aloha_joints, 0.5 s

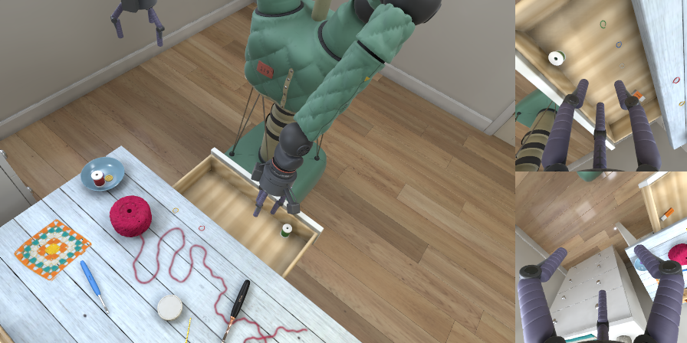R joints -3 21 8 95 -23 59 16, 532 -208 386, 0 0 -100, 0 100 0, 102. L joints 14 43 9 97 -52 18 -60, 585 271 136, 24 -2 -97, 97 -3 24, 46. Torso joints 201. Camera 1029 463 956, -52 -27 -81, -62 78 13
[0.242, 0.757, 0.164, 1.691, -0.910, 0.321, -1.044, 0.45, -0.059, 0.369, 0.136, 1.658, -0.409, 1.037, 0.279, 1.00, 0.201]

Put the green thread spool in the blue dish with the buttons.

[0.400, 0.802, 0.147, 1.676, -0.870, 0.318, -1.196, 0.45, -0.059, 0.370, 0.136, 1.657, -0.409, 1.037, 0.280, 1.00, 0.201]
